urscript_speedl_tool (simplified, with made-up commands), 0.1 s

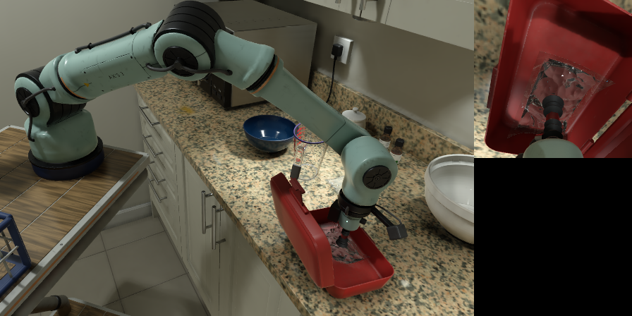R 241 554 524, -5 100 -2, -60 -5 -80, 0. Camera 592, 2 55 83, 100 -4 0

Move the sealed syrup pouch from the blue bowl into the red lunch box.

speedl(in_tool([0.006, -0.001, 0.069, 0.03, -0.01, -0.04]), a=5)
rq_move(0)
